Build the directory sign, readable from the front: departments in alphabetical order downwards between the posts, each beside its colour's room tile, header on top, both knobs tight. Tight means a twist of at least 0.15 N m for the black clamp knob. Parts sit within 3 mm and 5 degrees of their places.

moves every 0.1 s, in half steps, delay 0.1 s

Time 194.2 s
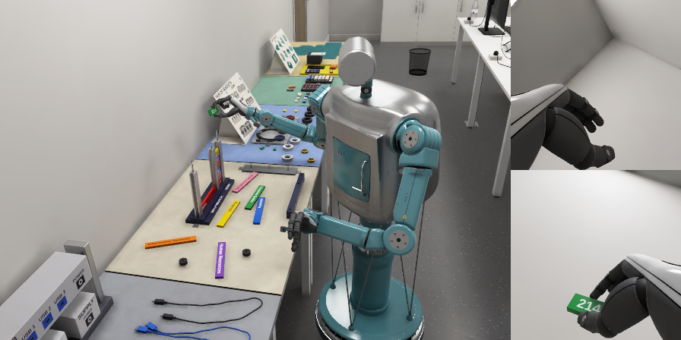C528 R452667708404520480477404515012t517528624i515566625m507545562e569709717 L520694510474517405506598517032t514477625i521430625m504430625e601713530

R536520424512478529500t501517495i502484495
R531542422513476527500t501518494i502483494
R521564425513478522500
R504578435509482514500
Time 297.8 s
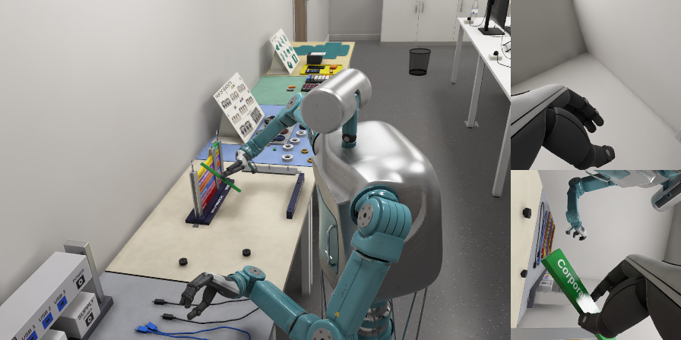C528 R460705632417529452531452418012t515527624i515564625m507545563e538652658 L454694450441517421511598513032t514477625i521430625m504430625e537713439

R478474491475528509500
R477474493473528509500
R478476496473528509500
R480478496475528509500
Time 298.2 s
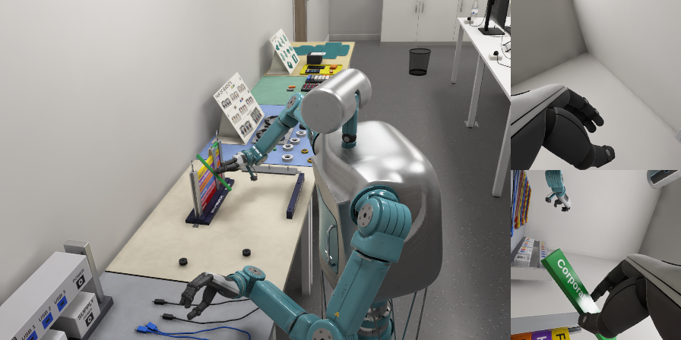C528 R455699630407516466518438423012t515527624i515564625m507545563e538651658 L454694450441517421511598513032t514477625i521430625m504430625e537713439

R482478497476526508500
R483480500474526507500
R486480503473528509500
R487482506475528509500
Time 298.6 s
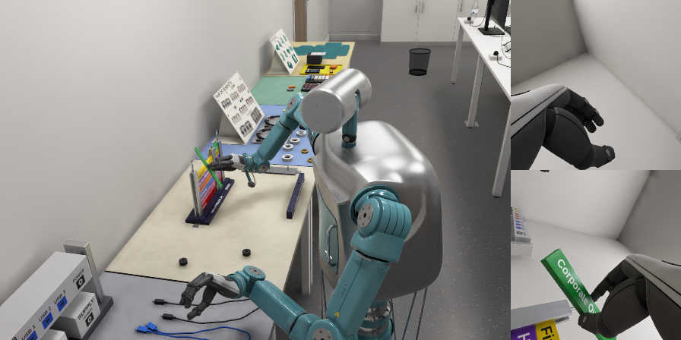C528 R451694631402505483507425434012t515527624i515564625m507545563e538652658 L454694450441517421511598513032t514477625i521430625m504430625e537713439

R489484506475526509500
R490484509473526509500
R494486510473528509500
R495488513476528508500
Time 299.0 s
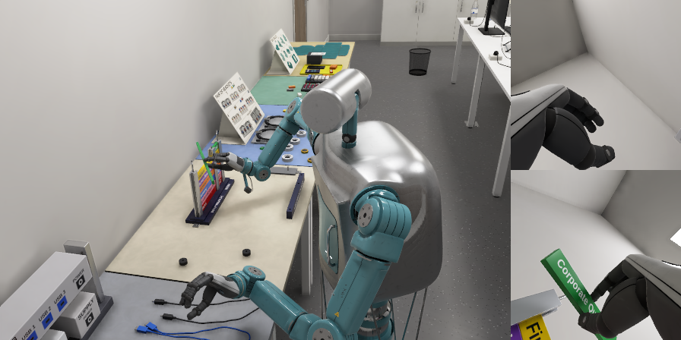C528 R448690633400498503500414449012t515527624i515564625m507545563e538656658 L454694450441517421511598513032t514477625i521430625m504430625e537713439

R497490514476528508500
R498492516473528509500
R500494517473526509500
R501494520475526509500
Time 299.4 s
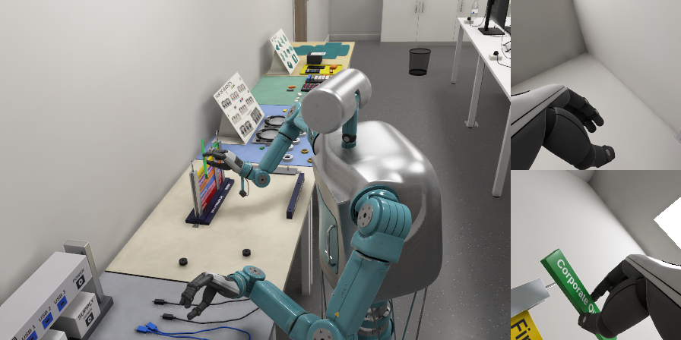C528 R447688637403495525497406467012t515527624i515564625m507545563e538661657 L454694450441517421511598513032t514477625i521430625m504430625e537713439

R505496521475528509500
R506498522476528508500e490524492
R508498524476526508500
R508500524476526508500
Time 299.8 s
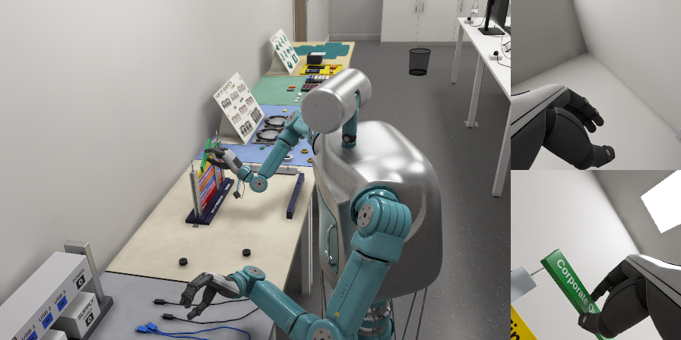C528 R448687642411496544498401486012t515527624i515564625m507545563e537667656 L454694450441517421511598513032t514477625i521430625m504430625e537713439

R498506523481520505500
R479508515490510503500
R470508510i503481494
R471508508
